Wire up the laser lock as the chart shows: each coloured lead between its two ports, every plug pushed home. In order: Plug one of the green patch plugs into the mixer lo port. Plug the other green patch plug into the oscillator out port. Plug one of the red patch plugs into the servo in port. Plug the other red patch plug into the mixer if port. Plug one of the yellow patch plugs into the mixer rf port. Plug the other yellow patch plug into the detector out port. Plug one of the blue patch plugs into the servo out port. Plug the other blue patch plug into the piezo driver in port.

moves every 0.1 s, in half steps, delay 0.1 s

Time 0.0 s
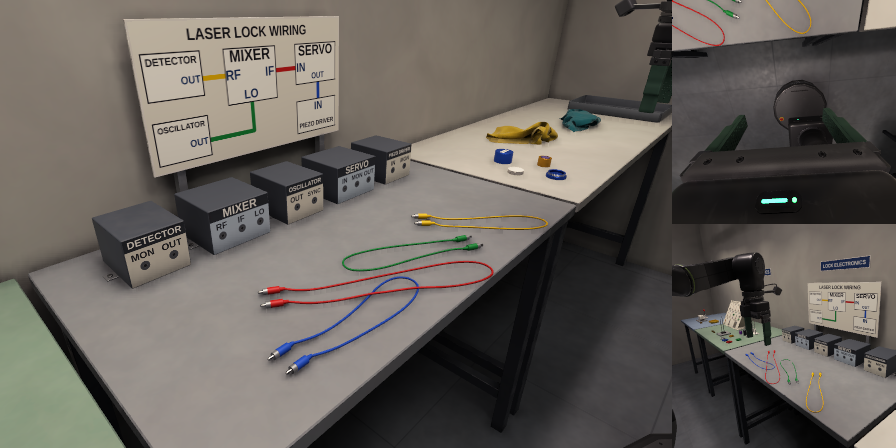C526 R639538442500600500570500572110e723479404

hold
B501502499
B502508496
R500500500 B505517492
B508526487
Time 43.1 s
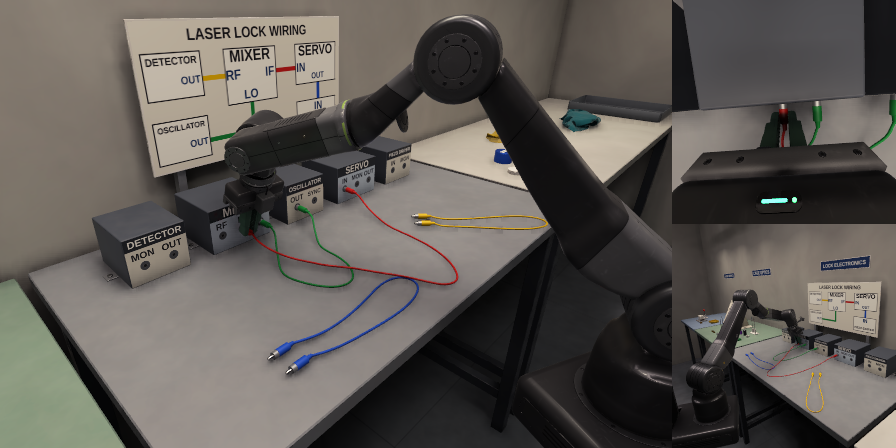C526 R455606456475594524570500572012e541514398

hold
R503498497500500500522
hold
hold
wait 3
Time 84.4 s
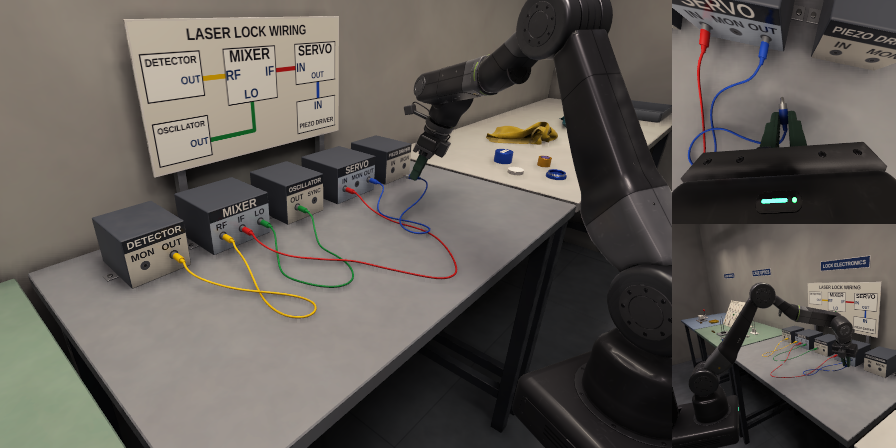C526 R555602531471594518553501584012e588509438

R492514566501530499500
R484514549501520499500
R478512532503510500500
R481508518501504501500
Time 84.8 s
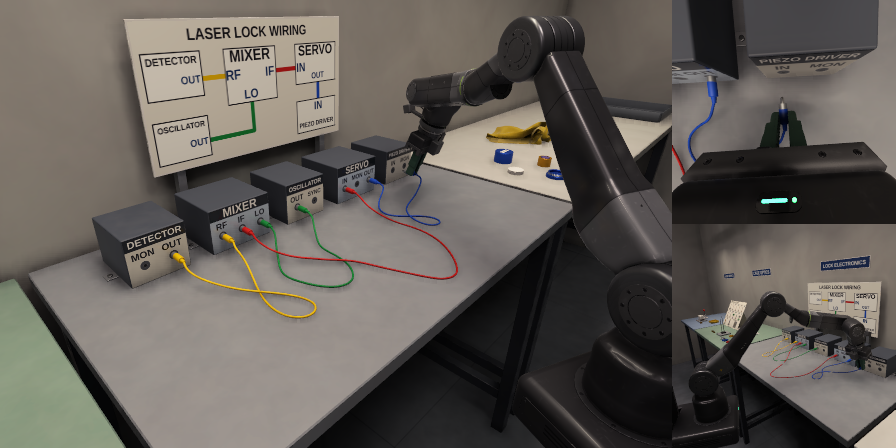C526 R553605545475594524569500572012e584517445

R487504510
R493502504
hold
hold
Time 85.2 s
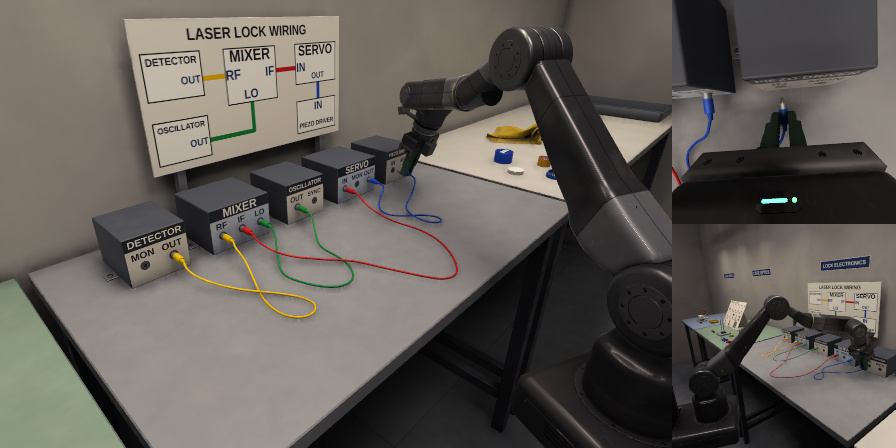C526 R551606547475594524570500572012e583519447

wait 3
R501498496
hold
R500498497
hold
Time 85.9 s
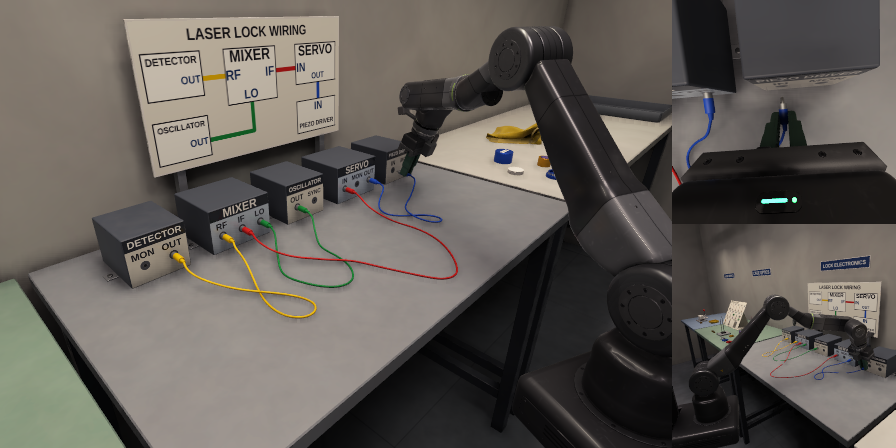C526 R551606546475594524570500572012e583519446

hold
R497498503
R493498507
R489500508
R487498510
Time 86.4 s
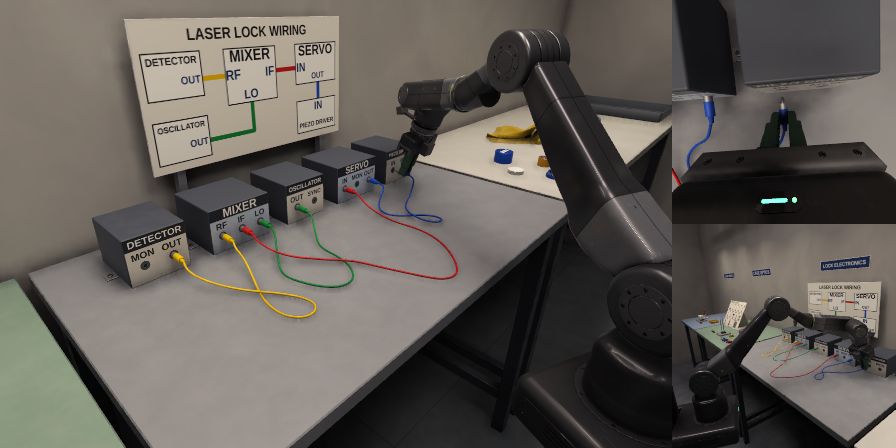C526 R549606548475594524570500572012e582521448

R490498510
R491498508
R490498507
R489498508
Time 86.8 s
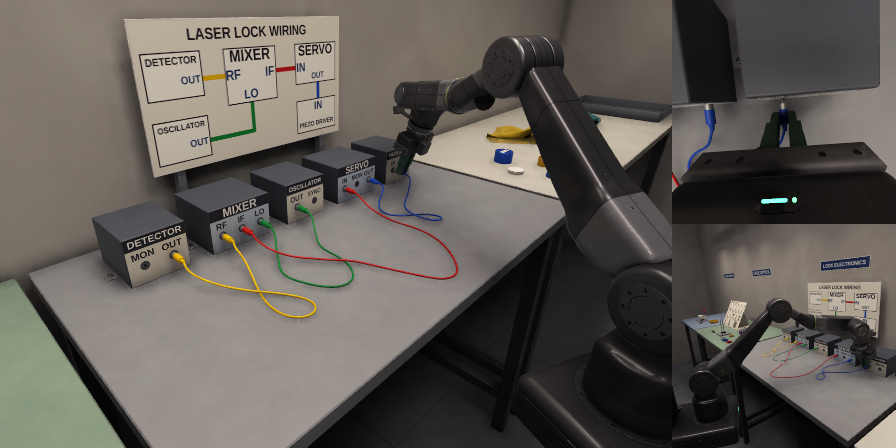C526 R548606550476594523570500572012e581523449

R487498510
R486500511
R483500514
R481500515
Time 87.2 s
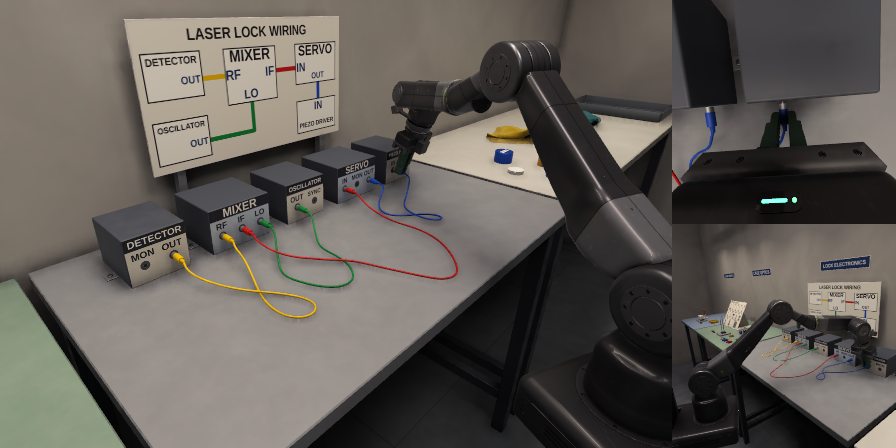C526 R547606551476594522570501572012e580525450

hold
R487498510506500503500
R493498504
R499498499
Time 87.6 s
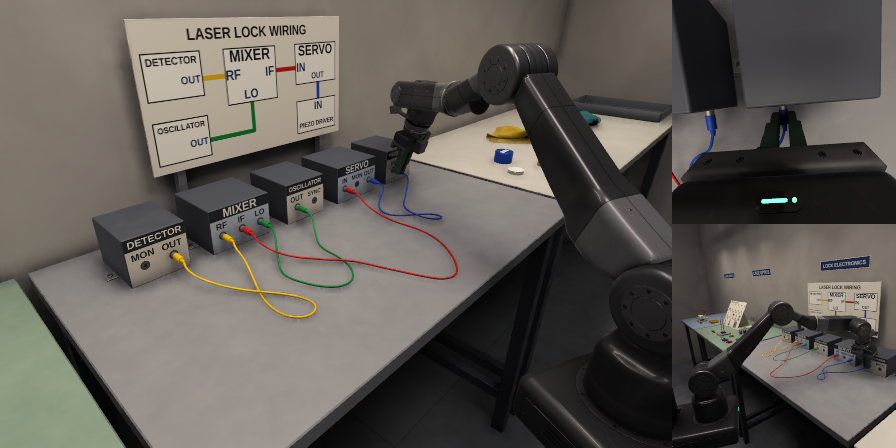C526 R546606551476594523570500572012e580525450

R501498496
R501498496
R501498496
hold
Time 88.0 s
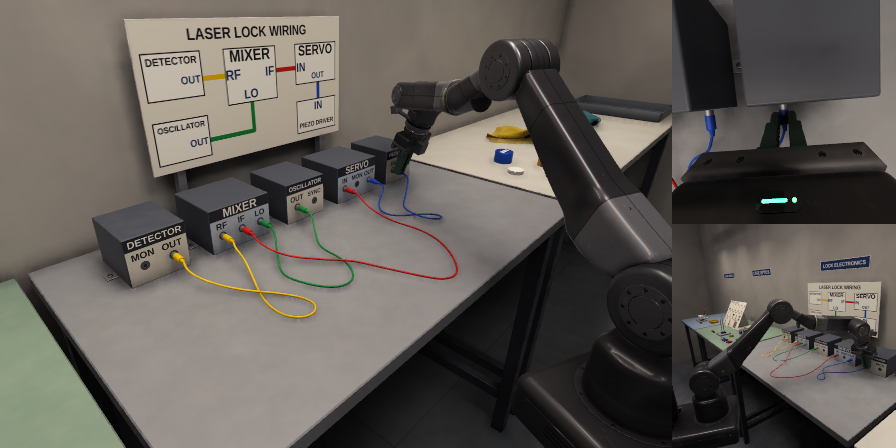C526 R546606551475594525570500572012e581524449

hold
R501498496500500500522
hold
hold
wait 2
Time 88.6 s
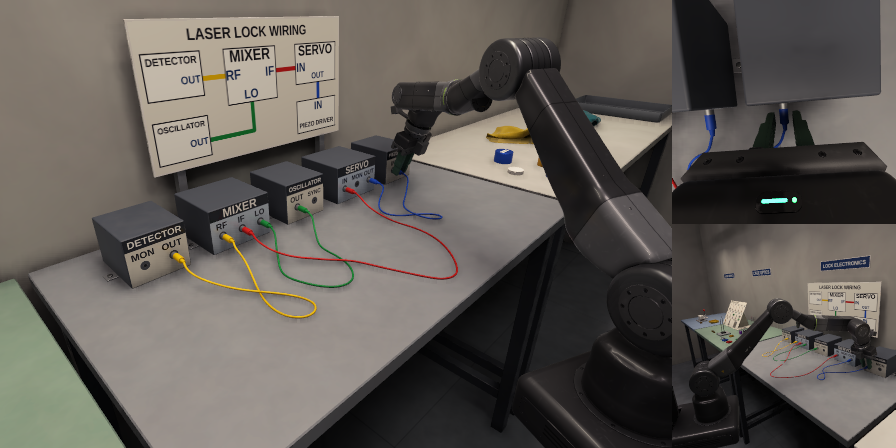C526 R547606550475594525570500572034e581523449

hold
R504486496
R510464487
R526434472
R545410457
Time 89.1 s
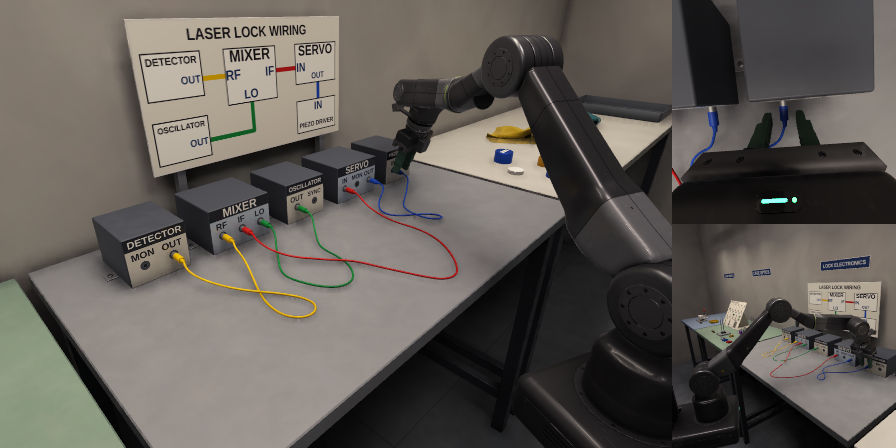C526 R548602549475594524570500572034e583518446

R563400442
R572404431
R570416432
R560432442
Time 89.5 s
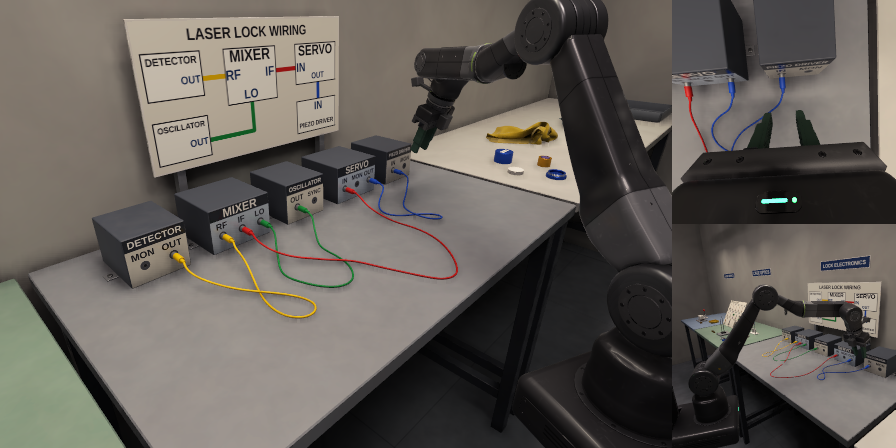C526 R561582536475594525570499572034e593502431

R547450454
R533464465
R523476478
R514486486
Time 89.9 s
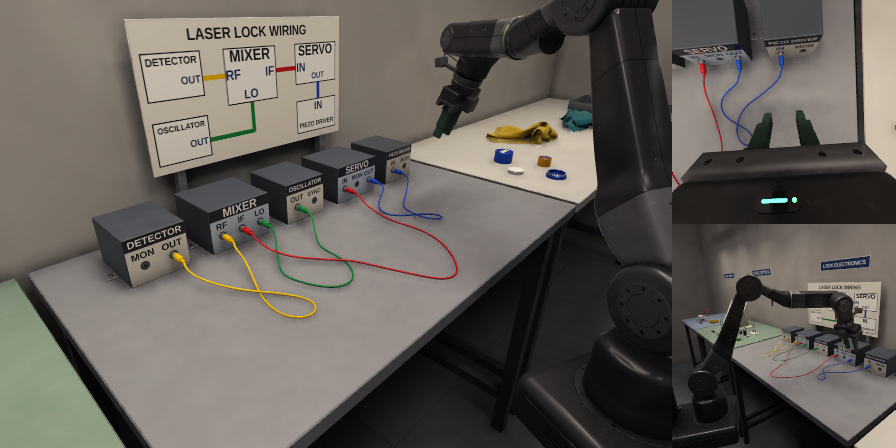C526 R570572527475594525570500572034e598495423

R506492492
R501496496
hold
hold
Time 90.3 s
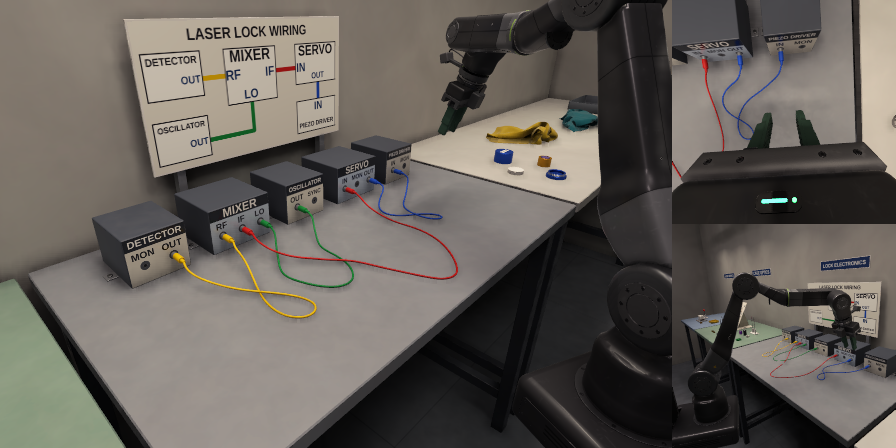C526 R571571526475594525570500572034e598495422

hold
hold
hold
hold
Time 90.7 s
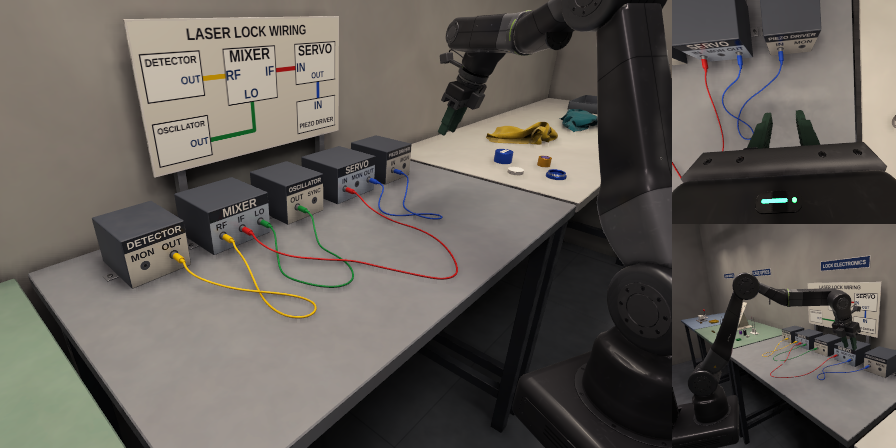C526 R571571526475594525570500572034e598495422

hold
hold
hold
hold
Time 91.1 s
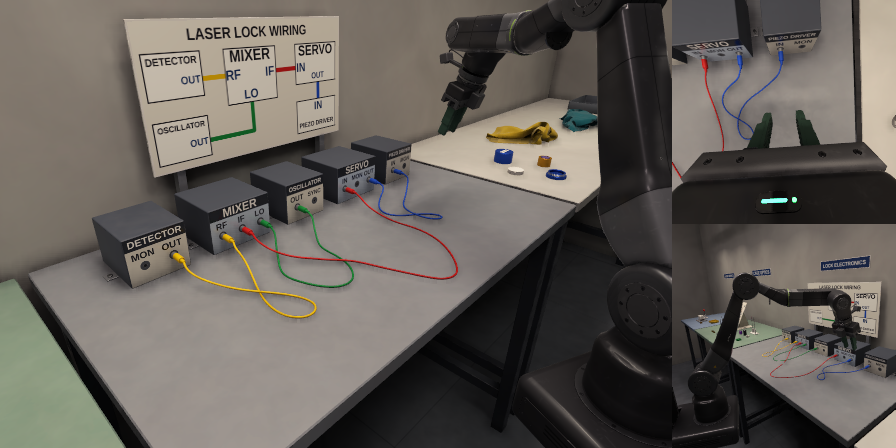C526 R571571526475594525570500572034e598495422

done
